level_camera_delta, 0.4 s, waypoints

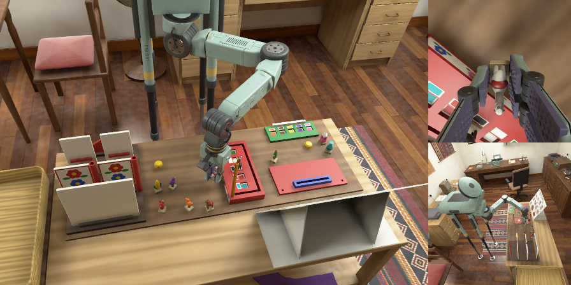R 45 979 751, 1 100 0, -83 1 56, 21. Base. Camera 1782, 3 74 68, 100 -5 0

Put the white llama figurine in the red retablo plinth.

R537444564500447501479 B500500500
